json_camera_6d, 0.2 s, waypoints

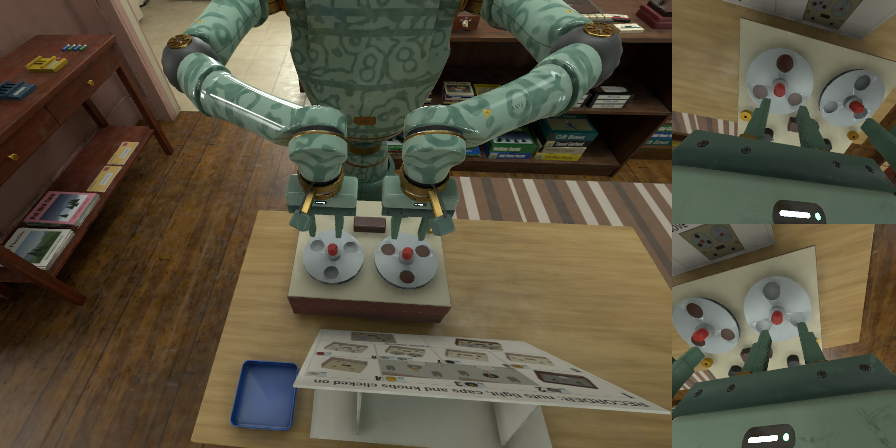R -19 11 580, 2 60 80, -100 -5 7, 38. L 132 15 566, 3 60 80, -100 -5 7, 38. Base. Camera 671, -3 -60 -80
{"right": {"position": [-0.019, 0.011, 0.580], "rotation": [-0.079, 0.799, -0.596, -0.997, -0.050, 0.065], "gripper": 0.038}, "left": {"position": [0.132, 0.015, 0.566], "rotation": [-0.080, 0.800, -0.595, -0.996, -0.047, 0.070], "gripper": 0.038}, "base": [0.000, 0.000, 0.000]}

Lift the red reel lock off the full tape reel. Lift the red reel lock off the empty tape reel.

{"right": {"position": [-0.007, 0.042, 0.614], "rotation": [-0.082, 0.798, -0.597, -0.996, -0.043, 0.079], "gripper": 0.038}, "left": {"position": [0.143, 0.049, 0.604], "rotation": [-0.079, 0.800, -0.595, -0.996, -0.047, 0.070], "gripper": 0.038}, "base": [-0.001, -0.001, -0.001]}
